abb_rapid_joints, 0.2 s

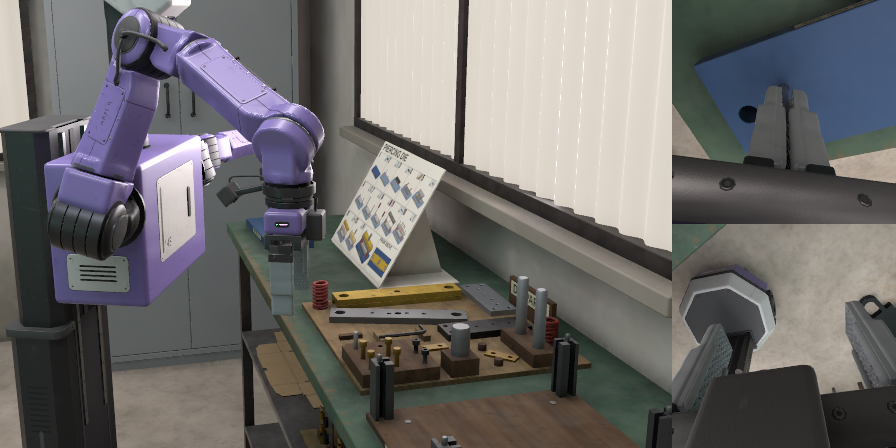R joints 165 -14 -33 111 44 -78 -18, 417 -384 1022, 0 0 -100, 0 -100 0, 94. L joints 109 109 81 45 43 112 -104, 129 842 843, 0 0 -100, -5 -100 0, 7. Torso joints 657. Base. Camera 642 -1477 1404, -14 96 -25, 99 15 0
T_ROB_R: MoveAbsJ [165.4,-14.2,-33.1,110.7,43.7,-77.9,-17.6], vmax, fine, tool0;
T_ROB_R: g_MoveTo 94.0;
T_ROB_L: MoveAbsJ [109.0,109.0,80.7,44.8,42.7,112.4,-103.7], vmax, fine, tool0;
T_ROB_L: g_MoveTo 6.5;
Set_torso [656.9];
Set_base [0.0,0.0,0.0];

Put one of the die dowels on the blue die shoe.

T_ROB_L: MoveAbsJ [110.2,109.1,78.8,44.7,43.5,111.2,-103.2], vmax, fine, tool0;
T_ROB_L: g_MoveTo 0.0;
